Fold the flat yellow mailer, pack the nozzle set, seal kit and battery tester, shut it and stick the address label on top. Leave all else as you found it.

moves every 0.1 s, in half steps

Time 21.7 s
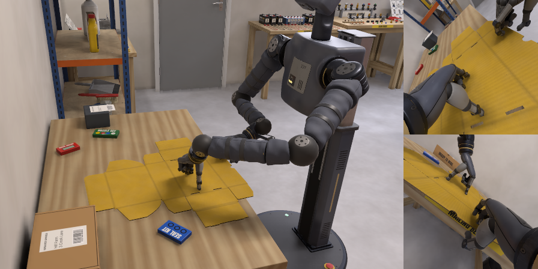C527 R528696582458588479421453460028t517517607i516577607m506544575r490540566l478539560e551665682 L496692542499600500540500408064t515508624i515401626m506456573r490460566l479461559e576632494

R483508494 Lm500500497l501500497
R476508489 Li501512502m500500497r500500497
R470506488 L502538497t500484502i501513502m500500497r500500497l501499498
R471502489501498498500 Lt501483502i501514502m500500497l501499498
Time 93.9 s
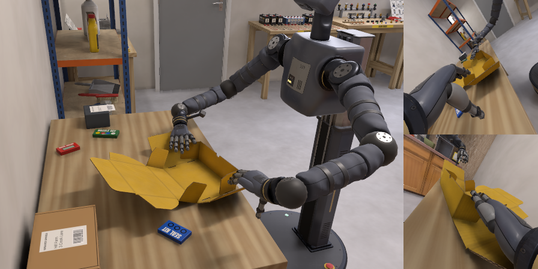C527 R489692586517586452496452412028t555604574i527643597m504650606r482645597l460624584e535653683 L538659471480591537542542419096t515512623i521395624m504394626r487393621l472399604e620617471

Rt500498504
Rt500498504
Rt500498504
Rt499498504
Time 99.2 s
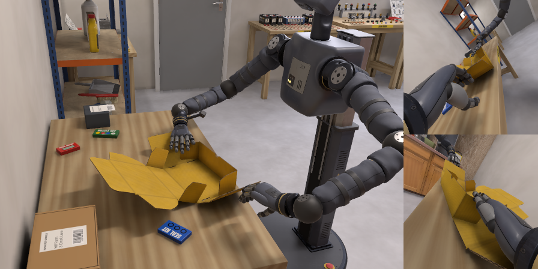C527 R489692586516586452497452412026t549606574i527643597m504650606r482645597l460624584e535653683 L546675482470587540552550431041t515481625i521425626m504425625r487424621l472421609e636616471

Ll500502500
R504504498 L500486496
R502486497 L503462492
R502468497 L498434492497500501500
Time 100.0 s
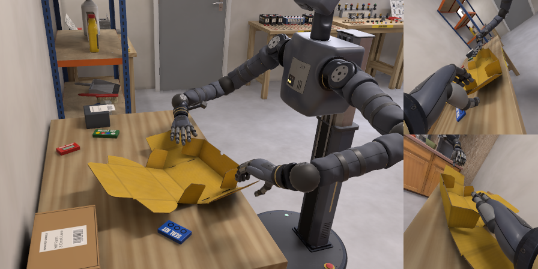C527 R490679583516588456500455411028t553604576i527643597m504650606r482645597l460624585e531649685 L539655484470590531552543426042t515482625i521425625m504424625r487424621l472423609e637609470

R509446452517482511500 L404472550472500499500
R514458440524474515500e444456443 L403490552472498499500
R518458431529468518500e439448421 L405502553471498501500
R521458426530466519500e442442404 L404512555471500501500
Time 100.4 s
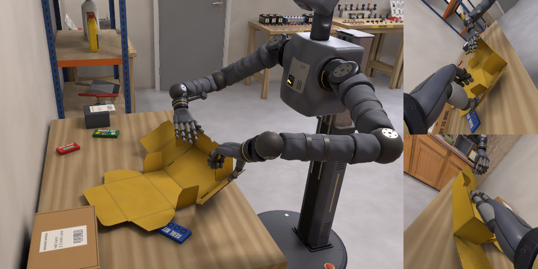C527 R493669571513595473520471406028t556604574i527643597m504650606r482645597l460624585e519640673 L518652494472595512553526419042t515482625i521425625m504424625r487424621l472423609e621614470

R523458422532466520500 L404518555472500499500
R522462429530468519500 L405520553472498499500
R519468441527474517500 L407522552471498501500
R513478461519482512500 L418520547476500501500
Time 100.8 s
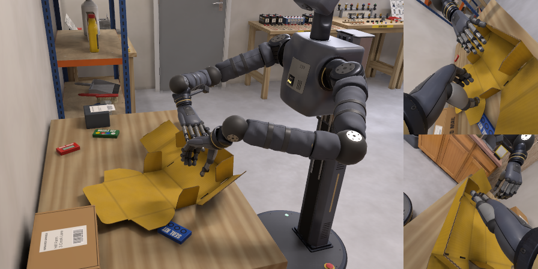C527 R496662559504600495542493409028t556604574i527643597m504650606r482645597l460624585e512627651 L500655503472596495554511416042t515482625i521425625m504424625r487424621l472423609e599618475

R506490483 L435514539481500500500
Rm500499500 L458510525486500500500
Rm500503496 L481506512
Rm500504495
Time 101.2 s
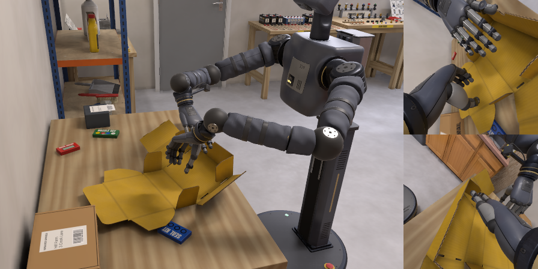C527 R497660555500600501547500412027t556604574i527643597m504648608r482645597l460624585e511625647 L488658510473595483554500416042t515482625i521425625m504424625r487424621l472423609e588619480

hold
L503500499
hold
hold
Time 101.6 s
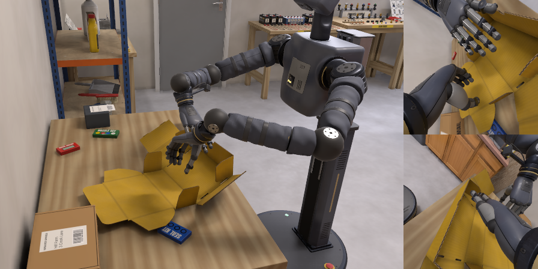C527 R497660555500600500547500412028t556604574i527643597m504650606r482645597l460624585e511625647 L488658509472594482554500416042t515482625i521425625m504424625r487424621l472423609e588619479

R499498502m500499500 L501500503
Rm500503496 L503498502
hold
R502500501 L500500500
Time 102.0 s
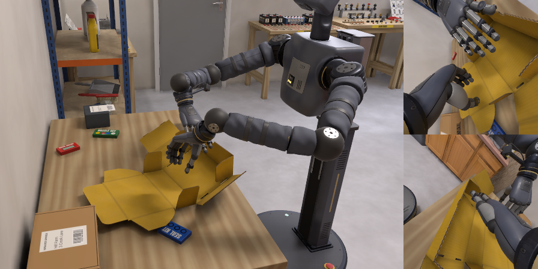C527 R497660555500600500547500411027t556604574i527643597m504649607r482645597l460624585e511625647 L488658510472594482554500416042t515482625i521425625m504424625r487424621l472423609e589619479

hold
L500500500
Lt500503500i500496501m500505498r500501500
Lt500512501i498486502m501520487r500512495l501505499
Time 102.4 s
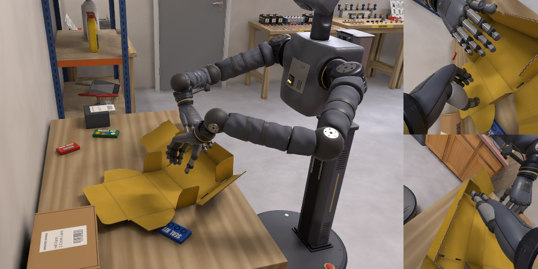C527 R497660556500600500547500411028t556604574i527643597m504650606r482645597l460624585e511625647 L488658510472594483554500416043t515483625i521423626m504427624r487425621l472423609e588619479

Lt500522500i496479500m501527471r502532475l504523491
Lt501523499i495475497m502526456r503534455l507537471
Lt500520498i496483497m501514467r503521456l506531456
R500500500 Lr501506472l503515461
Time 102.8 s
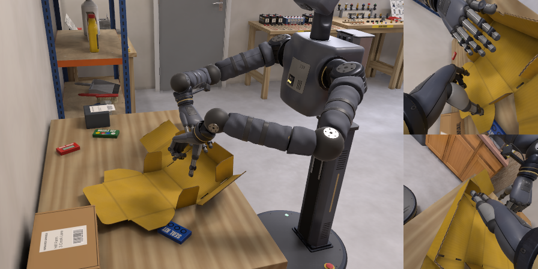C527 R497660556500600500547500411028t556604574i527643597m504650606r482645597l460624585e511625647 L488658510472594483554500416068t515509624i516396624m506457580r490460575l479461574e589619479

Li499497499m501501494
Lm500500495
Lr500500498
Rt510492504i498495505m500499500r500498502 Lr500500498l500500498
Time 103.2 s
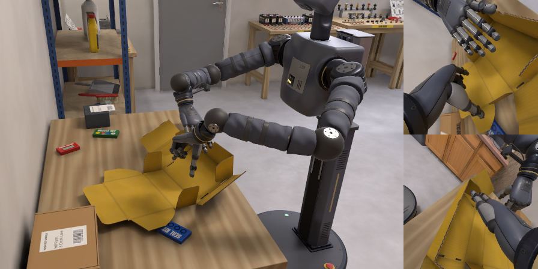C527 R497660555500600500547500411028t556604574i527643597m504650606r482645597l460624585e511625647 L488658510472594483554500416071t515512623i515394624m506457575r490460570l479461561e589619479

Rt523467520i494484515m499456520r501479516l501491508 Lr500500498
Rt514437538i490471522m500411506r504428519l506457520 Lr500500498
Rt481414545i491470520m502402470r507401485l515423501 Lr500500498
Rt442412532i494480512m503437448r507421456l517427470
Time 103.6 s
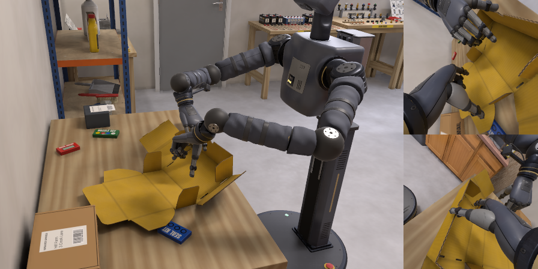C527 R497660555500600500547500412035t565534618i517614620m505553602r488557606l473564600e511625647 L488658510472594483554500416071t515512623i515394624m506457575r490460567l478461559e589619479

Rt447441514i498488506m502478460r504464450l507457457 Lr500499499
Rt453464497r501494473l505489472
Rt474479492m500499496l504500490
Rt481486492l502500497
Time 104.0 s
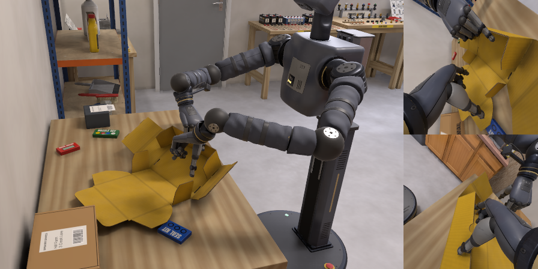C527 R497660556500600500546500411074t513486622i515606624m506543575r490540567l477539562e511625647 L488658510472594483554500416071t515512623i515394624m506457575r490460566l478461559e588619479

Rt489491495
Rt494497498
Rt497502500
Rt500502501l500500499
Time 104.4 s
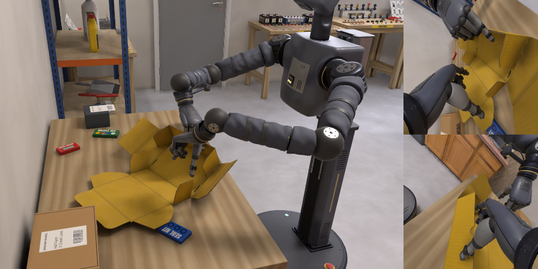C527 R497660556500600500546500411081t505479618i515606624m506543575r490540566l479539560e511625648 L488658510472594482554500416071t515512623i515394624m506457575r490460566l478461559e588619479

Rt499504501i500499500
Rt504506503
Rt503508503
Rt505508504
